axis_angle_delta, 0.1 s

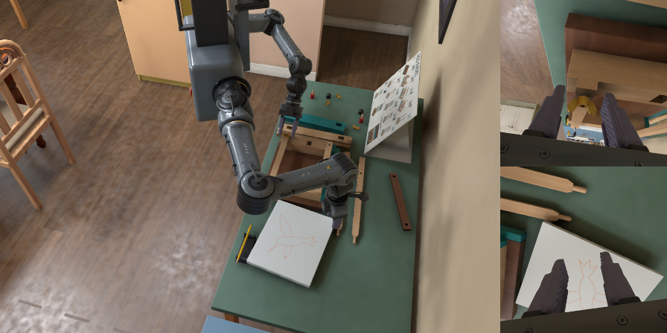R 334 -501 172, 5 3 -100, 2 -100 -3, 42. L 281 10 105, -29 -55 -78, 88 -47 -1, 46. Base. Camera -65 -1324 1464, 9 65 -75, 99 -16 -2

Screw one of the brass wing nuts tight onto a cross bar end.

right position: 0.0 0.0 0.0
left position: -0.1 -0.4 0.2; rotation: 0.89 -0.45 0.00 4.5
base: 0.0 0.0 0.0
